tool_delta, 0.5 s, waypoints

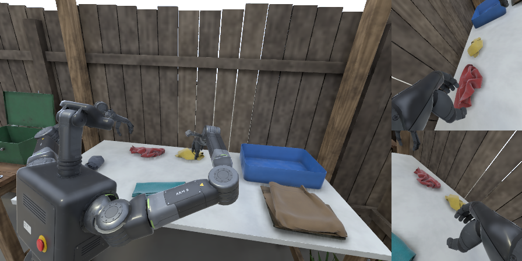R 13 472 896, -20 97 11, -16 -14 98, 52, tips 15 14 125, 21 81 125, 4 80 125, -12 81 121, -28 82 110. L -455 454 1124, 8 100 5, -84 9 -53, 52, tips 15 -13 124, 21 -80 125, 4 -81 125, -13 -81 122, -28 -83 109. Base. Camera 641, 1 35 94, 100 -4 0

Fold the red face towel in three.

R500500500t500500500i500500501m500500500r500501500l500500500 L444466525498499486498t500499500i501500500m500501500r500501500l500501500 B500500500
